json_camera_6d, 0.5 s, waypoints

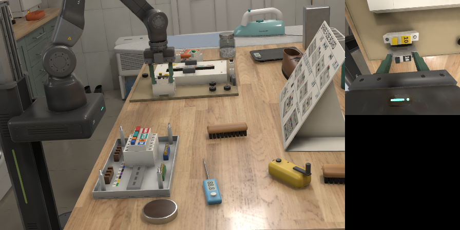R -38 -131 1716, 10 92 38, 99 -6 -11, 57. Base. Camera 1460, -10 -92 -38
{"arm": {"position": [-0.038, -0.131, 1.716], "rotation": [0.078, -0.388, 0.918, 0.992, -0.059, -0.110], "gripper": 0.057}, "base": [0.000, 0.000, 0.000]}

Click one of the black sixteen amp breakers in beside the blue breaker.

{"arm": {"position": [-0.038, -0.131, 1.716], "rotation": [0.078, -0.387, 0.919, 0.992, -0.058, -0.109], "gripper": 0.034}, "base": [0.000, 0.000, 0.000]}
